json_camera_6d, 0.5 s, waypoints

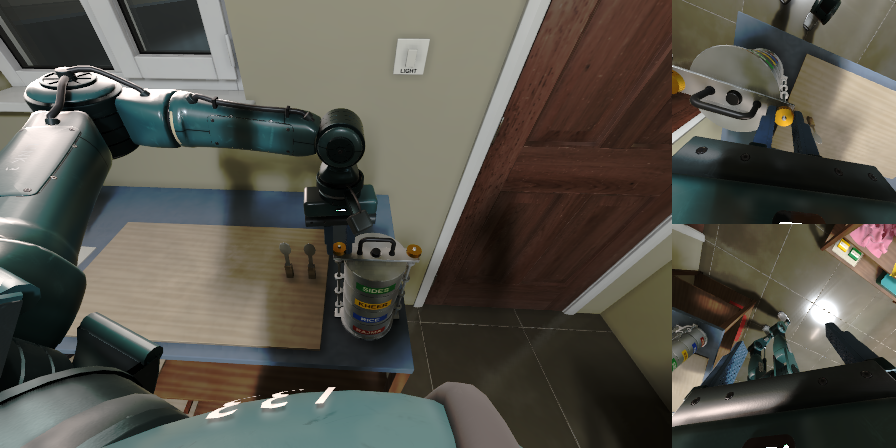R 449 170 158, -1 73 68, 62 54 -57, 110. L 6 41 493, 0 74 68, -100 5 -5, 23. Base. Head 23 43. Camera 613, 0 -73 -68
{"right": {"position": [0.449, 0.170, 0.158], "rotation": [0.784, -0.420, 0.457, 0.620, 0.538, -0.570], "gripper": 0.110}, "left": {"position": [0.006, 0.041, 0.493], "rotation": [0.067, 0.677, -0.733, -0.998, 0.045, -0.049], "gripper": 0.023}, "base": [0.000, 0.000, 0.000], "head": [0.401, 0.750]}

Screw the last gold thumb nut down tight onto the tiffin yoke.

{"right": {"position": [0.448, 0.170, 0.160], "rotation": [0.776, -0.426, 0.466, 0.631, 0.527, -0.569], "gripper": 0.110}, "left": {"position": [0.006, 0.041, 0.495], "rotation": [-0.830, 0.379, -0.408, -0.557, -0.566, 0.608], "gripper": 0.000}, "base": [0.000, 0.000, 0.000], "head": [0.398, 0.749]}
